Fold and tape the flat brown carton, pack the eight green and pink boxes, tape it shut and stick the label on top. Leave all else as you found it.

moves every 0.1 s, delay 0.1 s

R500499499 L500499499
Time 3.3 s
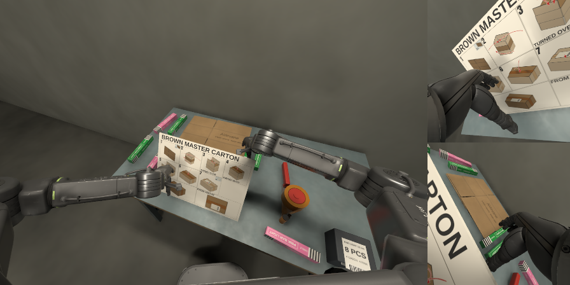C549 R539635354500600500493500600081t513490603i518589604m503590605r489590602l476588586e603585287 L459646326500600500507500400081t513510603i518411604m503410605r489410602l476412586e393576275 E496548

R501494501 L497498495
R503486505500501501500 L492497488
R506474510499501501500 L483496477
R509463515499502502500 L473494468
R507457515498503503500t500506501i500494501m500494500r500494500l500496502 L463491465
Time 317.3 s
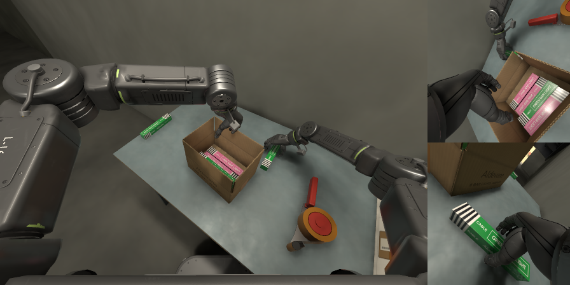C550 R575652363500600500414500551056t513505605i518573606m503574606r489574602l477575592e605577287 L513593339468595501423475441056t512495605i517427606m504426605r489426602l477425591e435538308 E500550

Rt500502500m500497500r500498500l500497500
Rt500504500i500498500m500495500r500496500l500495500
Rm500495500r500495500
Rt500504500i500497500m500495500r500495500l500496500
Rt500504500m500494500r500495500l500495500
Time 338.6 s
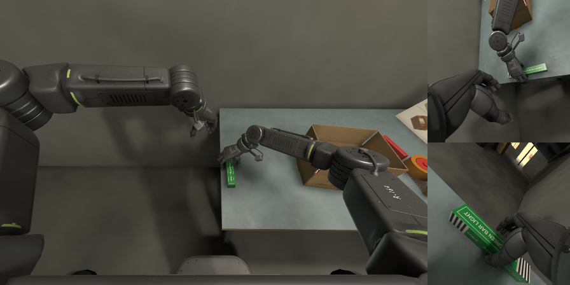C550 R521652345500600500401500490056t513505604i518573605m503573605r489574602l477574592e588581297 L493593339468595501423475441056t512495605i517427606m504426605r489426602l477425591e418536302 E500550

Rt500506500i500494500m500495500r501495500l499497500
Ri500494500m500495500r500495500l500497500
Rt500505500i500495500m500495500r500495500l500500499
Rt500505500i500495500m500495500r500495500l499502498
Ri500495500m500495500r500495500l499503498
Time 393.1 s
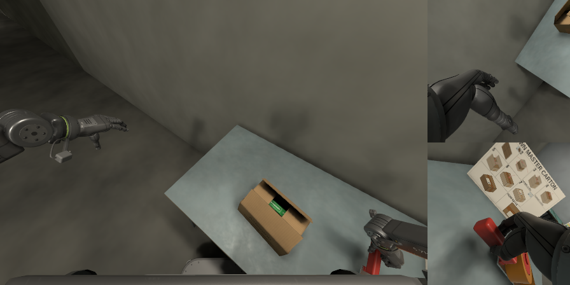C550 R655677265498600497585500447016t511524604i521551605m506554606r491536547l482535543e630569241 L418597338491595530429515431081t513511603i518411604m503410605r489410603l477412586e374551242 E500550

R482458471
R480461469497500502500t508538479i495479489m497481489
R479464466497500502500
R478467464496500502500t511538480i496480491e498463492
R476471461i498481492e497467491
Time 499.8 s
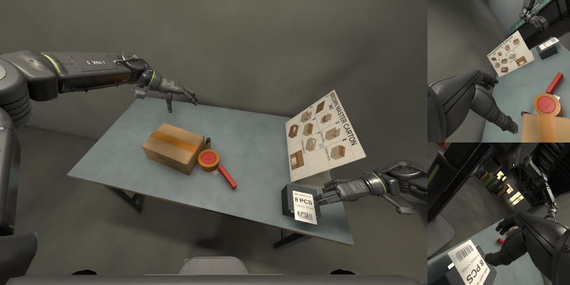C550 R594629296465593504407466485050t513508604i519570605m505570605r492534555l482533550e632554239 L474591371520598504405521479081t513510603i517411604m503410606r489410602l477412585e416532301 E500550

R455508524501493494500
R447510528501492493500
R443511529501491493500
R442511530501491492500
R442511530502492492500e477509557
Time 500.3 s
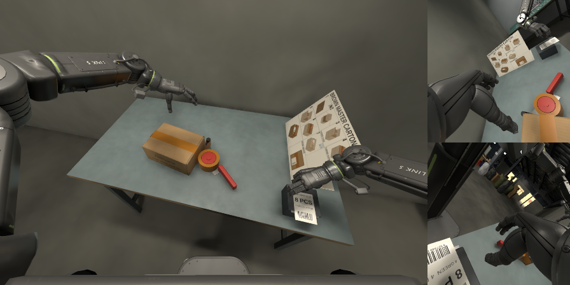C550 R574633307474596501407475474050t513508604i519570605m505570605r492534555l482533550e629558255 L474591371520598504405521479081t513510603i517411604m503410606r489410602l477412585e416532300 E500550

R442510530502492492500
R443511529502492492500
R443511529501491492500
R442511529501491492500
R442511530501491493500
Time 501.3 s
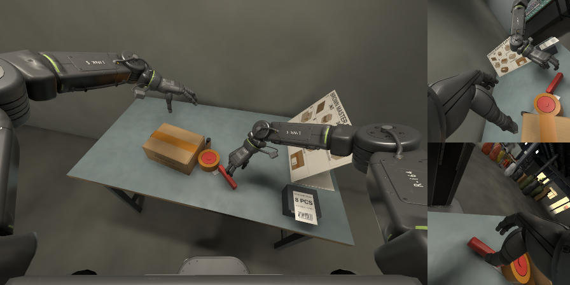C550 R525644333497600499413497450050t513508604i519570605m505570605r492534555l482533550e593566299 L474591371520598504405521479081t513510603i517411604m503410606r489410602l477412585e416532300 E500550

R482503509
hold
hold
hold
hold
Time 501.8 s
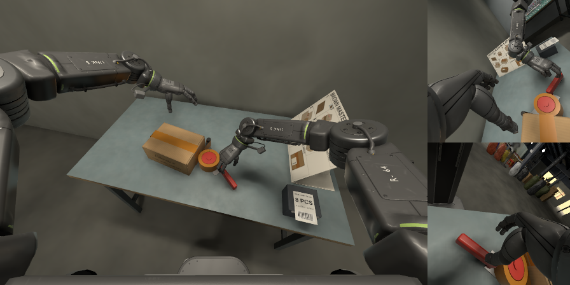C550 R519645337500600500415500447050t513508604i519570605m505570605r492534555l482533550e582567304 L474591371520598504405521479081t513510603i517411604m503410606r489410602l477412585e416532300 E500550

hold
hold
R501500499
R502500499
hold
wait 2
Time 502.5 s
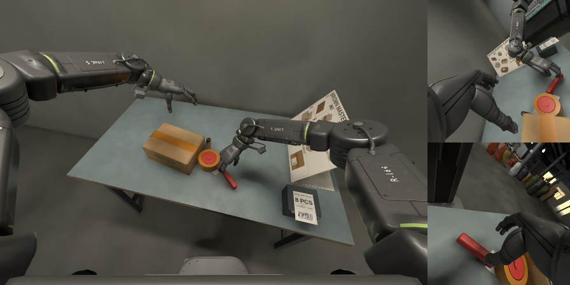C550 R519645337500600500415500447050t513508604i519570605m505570605r492534555l482533550e583567304 L474591371520598504405521479081t513510603i517411604m503410606r489410602l477412585e416532300 E500550

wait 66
R501500498
R503507499
R504515499
R503527500
R502534499
R501535499
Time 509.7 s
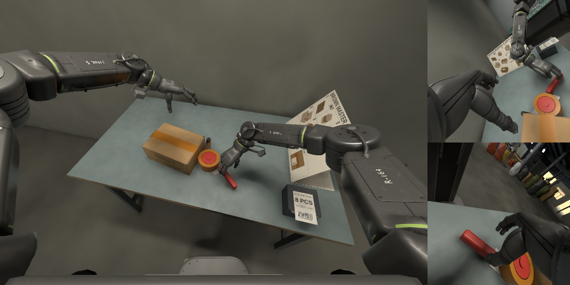C550 R520652337500600500415500447050t513508604i519570605m505570605r492534555l482533550e581570304 L474591371520598504405521479081t513510603i517411604m503410606r489410602l477412585e416532300 E500550

R500531499
R500525499
R500521499
R501517498
R500515498
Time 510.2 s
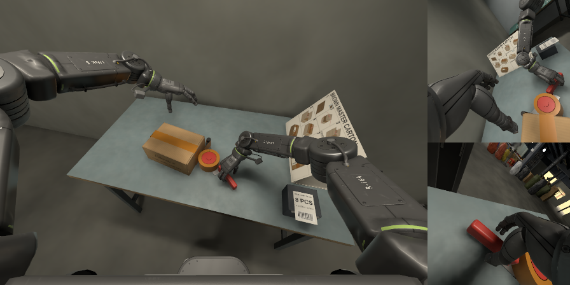C550 R520664337500600500415500447050t513508604i519570605m505570605r492534555l482533550e576579302 L474591371520598504405521479081t513510603i517411604m503410606r489410602l477412585e416532300 E500550

hold
R500504499
hold
Rt500503500i501497501m500497500
Rt500505500i501494501m500495500
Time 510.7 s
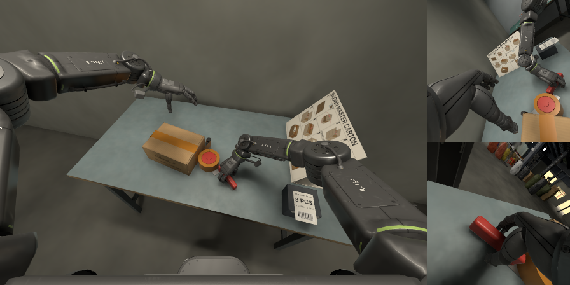C550 R520668337500600500415500447050t513508604i519570605m505570605r492534555l482533550e573582302 L474591371520598504405521479081t513510603i517411604m503410606r489410602l477412585e416532300 E500550

Rt500505500i500495500m500495500
Rt500505500i500495500m500495500
Rt500504500i500494500m500495500
Rt500504500m500495500
Rt500504500i500494500m500495500
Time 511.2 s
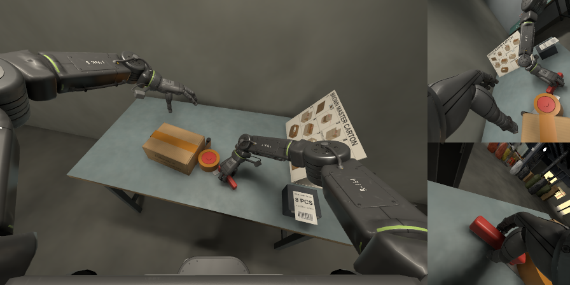C550 R520668337500600500415500447034t513515604i520561606m505562606r492534555l482533550e573582302 L474591371520598504405521479081t513510603i517411604m503410606r489410602l477412585e416532300 E500550

Rt500504500i500494500m500494500
Rt500504500i500494500m500494500
Rt500504500i500499500m500494500
Rt500504500m500494500
Rt500504500m500494500
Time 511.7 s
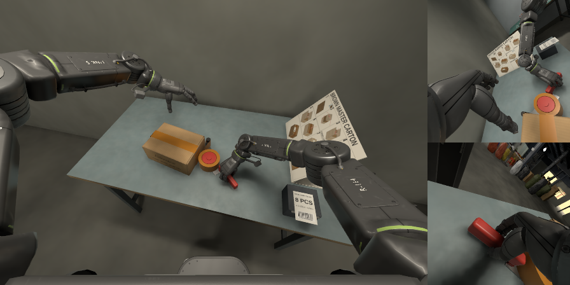C550 R520668337500600500415500447022t513520604i520555606m505554606r492534555l482533550e573582302 L474591371520598504405521479081t513510603i517411604m503410606r489410602l477412585e416532300 E500550

Rt500506499i499495499m500496498
Rt502522493i498487496m500490494r500500499l500500499
Rt504535484i497481493m499483490r500500498l501500498
Rt505538480i498482492m499481489
Ri498481492m499480489r500500498l501500498
Rr500500498l500500498
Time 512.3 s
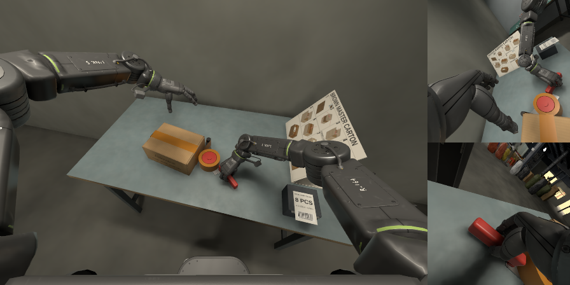C550 R520668337500600500415500447016t513524604i520552605m503552605r492534553l482533548e573582302 L474591371520598504405521479081t513510603i517411604m503410606r489410602l477412585e416532300 E500550

Rr500500498
Rt503538480m498481490r500500498l500500498
hold
Rr500500498l500501498
hold
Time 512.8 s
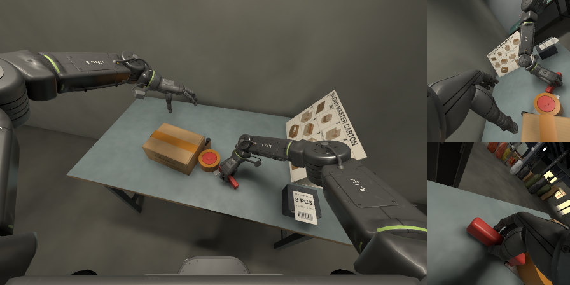C550 R520668337500600500415500447016t514523604i524551605m504551605r492534550l482533545e573582302 L474591371520598504405521479081t513510603i517411604m503410606r489410602l477412585e416532300 E500550

Rr500501498
hold
hold
Ri492481492r500501499l500501499
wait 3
Rt505539479i491481490
hold
R502499497
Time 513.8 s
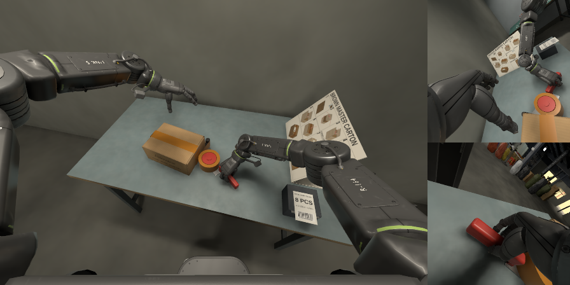C550 R520668337500600500415500447016t514522604i524550605m504551605r492536547l482535543e573582302 L474591371520598504405521479081t513510603i517411604m503410606r489410602l477412585e416532300 E500550

R505499491
R510499484
R513499478
R515499476
R515499475
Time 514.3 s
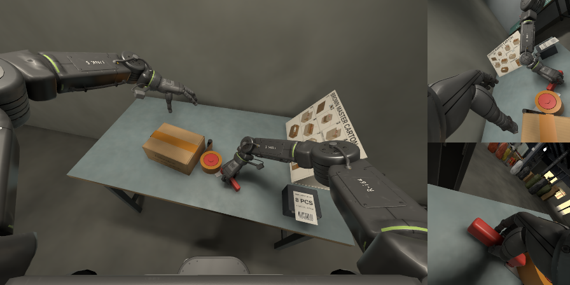C550 R523668333500600500415500447016t513523604i522550605m503551605r492536547l482535543e579581301 L474591371520598504405521479081t513510603i517411604m503410606r489410602l477412585e416532300 E500550

R515499476e521493494
R515499476e520493494
R515499476
R514499475
R514499476
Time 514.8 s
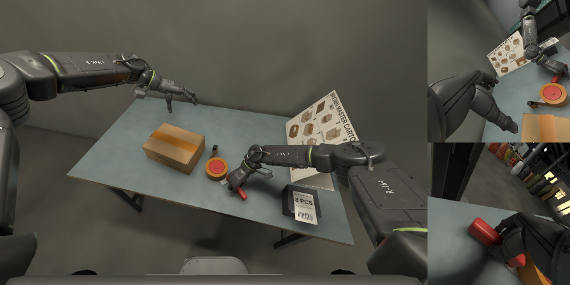C550 R529668323500600500415500447016t514523604i522551605m503551605r492536547l482535543e589578298 L474591371520598504405521479081t513510603i517411604m503410606r489410602l477412585e416532300 E500550

R514499476
R515499476
R513499478
R511499481
R507499487
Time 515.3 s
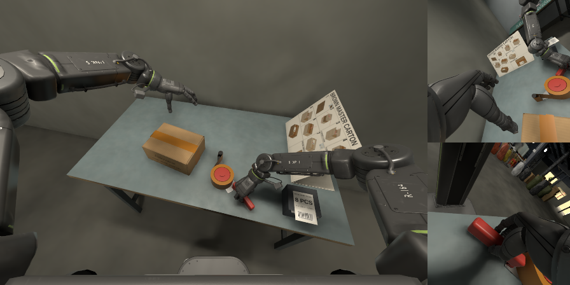C550 R536668313500600500415500447016t514523604i522551605m503551605r492536547l482535543e598575293 L474591371520598504405521479081t513510603i517411604m503410606r489410602l477412585e416532300 E500550

hold
hold
Rt504539479i495479489
hold
hold
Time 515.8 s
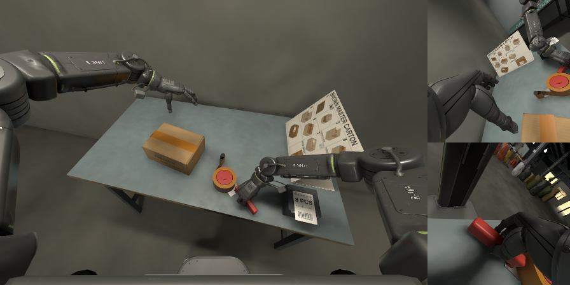C550 R537668310500600500415500447016t514523604i520551605m503551605r492536547l482535543e600575292 L474591371520598504405521479081t513510603i517411604m503410606r489410602l477412585e416532300 E500550

Ri499481492
hold
hold
hold
Rt504538480i498479491
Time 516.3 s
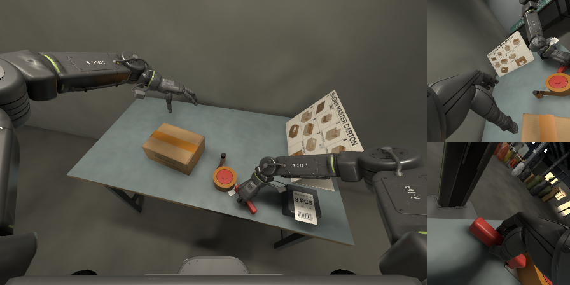C550 R537668310500600500415500447016t513523604i519552605m503551605r492536547l482535543e600575292 L474591371520598504405521479081t513510603i517411604m503410606r489410602l477412585e416532300 E500550

hold
hold
Ri500480491m501481490
hold
Ri502481492m500482490
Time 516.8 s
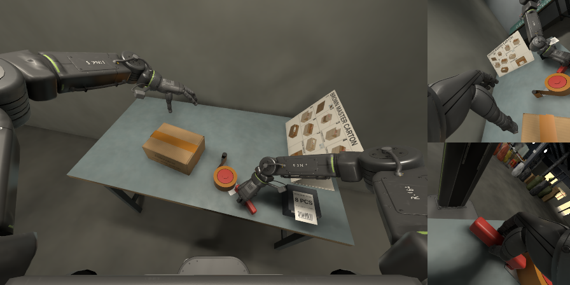C550 R537668310500600500415500447016t513523604i515552605m504551605r492536547l482535543e600575292 L474591371520598504405521479081t513510603i517411604m503410606r489410602l477412585e416532300 E500550

Rt503538480i503483493m499483491
Ri499480491m498485493
Ri495479490m496488495
hold
Ri492478489m497485493
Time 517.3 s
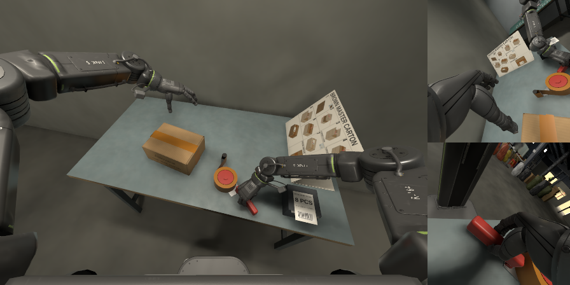C550 R537668310500600500415500447016t516522604i524550605m507551605r492536547l482535543e600575292 L474591371520598504405521479081t513510603i517411604m503410606r489410602l477412585e416532300 E500550

Ri494479489
R499499499500500500500
Ri496479490m498484492
hold
hold
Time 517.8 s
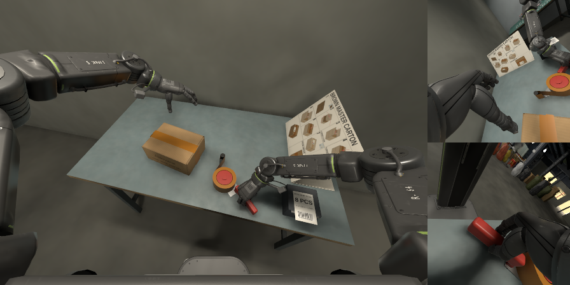C550 R537668310500600500415500448016t513523604i518551605m506551606r492536547l482535543e600575292 L474591371520598504405521479081t513510603i517411604m503410606r489410602l477412585e416532300 E500550

Ri500481492m499482491
hold
Ri502482492m500481490
Rm501480488
hold
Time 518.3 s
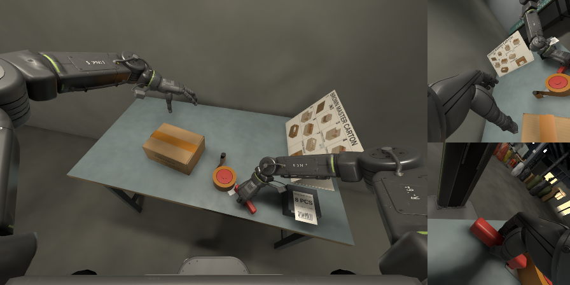C550 R537668310500600500415500447016t512523604i514552605m504551606r492536547l482535543e600575292 L474591371520598504405521479081t513510603i517411604m503410606r489410602l477412585e416532300 E500550

Rt503538480i502481492m499482490
R500495499t502538480m498484492
R500489500
R498479502501500501500i493480490
R497471504i492480490m499483491
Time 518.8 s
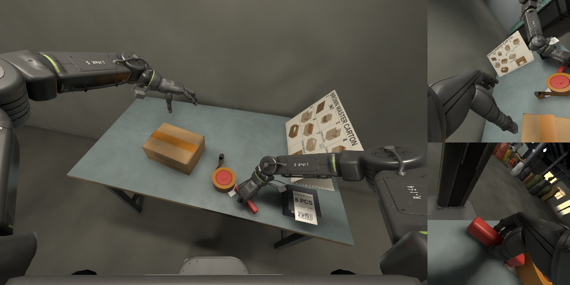C550 R537666310500600500415500448015t514523604i525550605m505551606r492536547l482535543e600574292 L474591371520598504405521479081t513510603i517411604m503410606r489410602l477412585e416532300 E500550

R495462507502499501500
R493455510502499501500t504537480m499480488
R490451514502499502500t506536481i498480491
R488451517502500502500
R486453520502500502500
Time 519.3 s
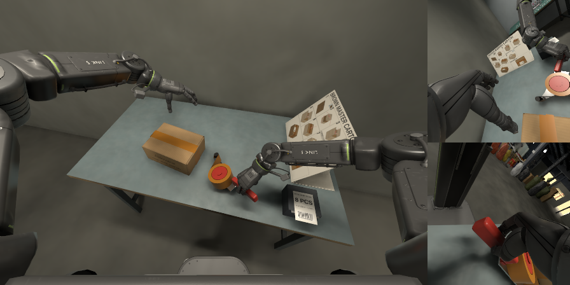C550 R534648315499600503415500447015t509524604i518552605m505553607r492536547l482535543e604564293 L474591371520598504405521479081t513510603i517411604m503410606r489410602l477412585e416532300 E500550

R485455522502500502500
R483458526502500502500
R481460529502500502500t509536481m499478487
R480463532503500502500
R478466533503500502500
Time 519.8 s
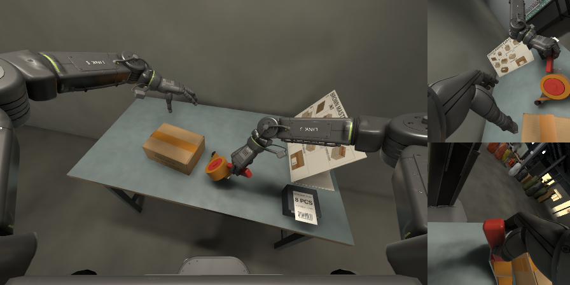C550 R527630326497600505415500447015t507525603i518551605m505554607r492536547l482535543e601556296 L474591371520598504405521479081t513510603i517411604m503410606r489410602l477412585e416532300 E500550

R477470535503500502500t511536481m499477486
R476473536503500502500e469493518
R476476538503500502500e467496517
R475479539504500502500e463497517
R475483540505500503500
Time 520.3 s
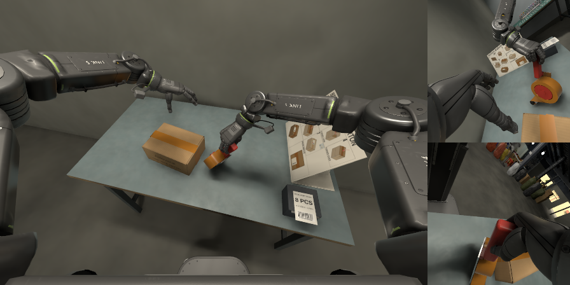C550 R517618343495600508415500447016t511524604i518551605m505553607r492536547l482535543e589552303 L474591371520598504405521479081t513510603i517411604m503410606r489410602l477412585e416531300 E500550

R474485540506501504500
R480481531506501504500
R487471519507500504500
R495462508506500503500
R499458502m499480488
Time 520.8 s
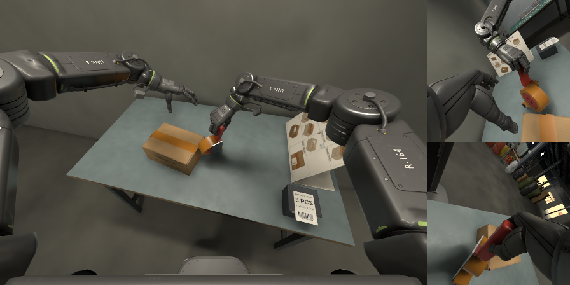C550 R508609357490598515415500447016t514523604i518552605m505551606r492536547l482535543e576551308 L474591370520598504405521479081t513510603i517411604m503410606r489410602l477412585e416532299 E500550

R501462499
R501470498
R500481498
hold
hold
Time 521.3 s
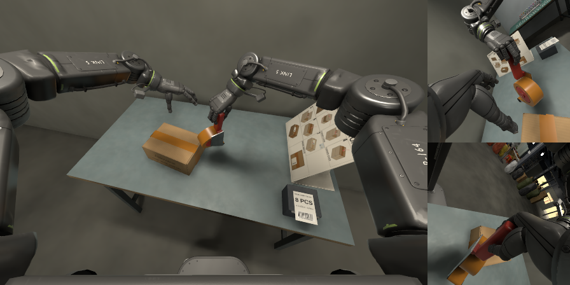C550 R508596358490598517415500447016t515523604i518552605m505551606r492536547l482535543e577544308 L474591371520598504405521479081t513510603i517411604m503410606r489410602l477412585e416532300 E500550

hold
R501498498t502537481
hold
hold
R501498498
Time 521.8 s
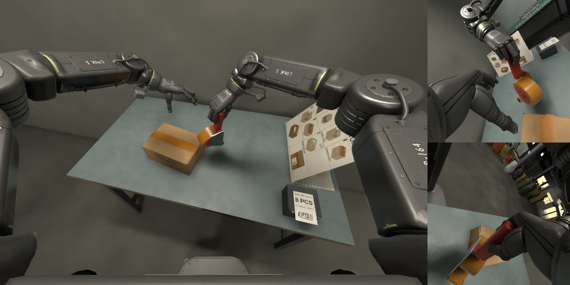C550 R508596358490598517415500447016t515523604i518552605m505551606r492536547l482535543e577544308 L474591370520598504405521479081t513510603i517411604m503410606r489410602l477412585e416532300 E500550

R501498498501500501500
hold
hold
hold
Rt501537481i499481492
